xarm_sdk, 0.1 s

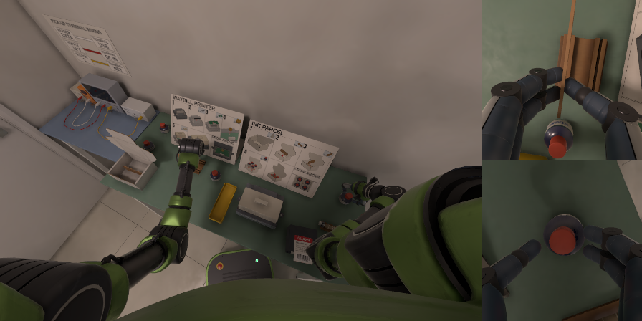R 345 -581 73, 18 -15 -97, -81 -59 -6, 44, tips 0 -31 145, 12 30 146, -12 30 146. L 618 171 120, 9 35 -93, 88 -46 -9, 0, tips 0 9 144, 12 -5 146, -12 -6 146. Base. Camera 101 -11 929, 51 -7 -86, -13 -99 0
right.set_servo_cartesian([344.7, -581.1, 72.9, -176.5, -13.0, -54.6])
right.set_gripper_position(297)
right.move_thumb(0.0, -31.1, 145.4)
right.move_index(11.5, 30.1, 146.4)
right.move_middle(-11.5, 30.1, 146.4)
left.set_servo_cartesian([618.2, 170.9, 120.0, -174.7, -20.2, 60.7])
left.set_gripper_position(0)
left.move_thumb(0.0, 9.1, 144.4)
left.move_index(11.5, -5.4, 146.2)
left.move_middle(-11.5, -5.5, 146.1)
base.move(0.0, 0.0, 0.0)

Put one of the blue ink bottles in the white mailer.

right.set_servo_cartesian([344.9, -581.0, 65.8, -176.5, -12.9, -54.7])
right.set_gripper_position(298)
right.move_thumb(0.0, -31.3, 145.4)
right.move_index(11.5, 30.4, 146.4)
right.move_middle(-11.5, 30.4, 146.4)
left.move_thumb(0.0, -4.6, 137.7)
left.move_index(11.5, 7.2, 140.5)
left.move_middle(-11.5, 6.0, 141.2)
base.move(0.1, 0.1, 0.0)
